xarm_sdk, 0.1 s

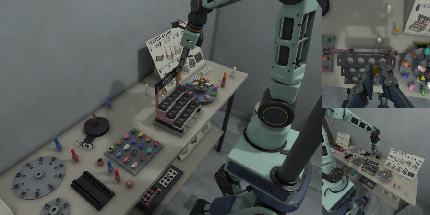R 459 -81 261, 21 10 -97, 35 -94 -2, 13. Base. Camera -21 687 796, 46 -60 -65, -79 -61 0
arm.set_servo_cartesian([458.9, -80.7, 261.2, -179.0, -13.5, 20.0])
arm.set_gripper_position(79)
base.move(0.0, 0.0, 0.0)

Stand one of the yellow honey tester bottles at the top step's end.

arm.set_servo_cartesian([462.6, -86.3, 232.3, -179.0, -13.6, 11.5])
arm.set_gripper_position(49)
base.move(-0.2, 0.2, 0.0)
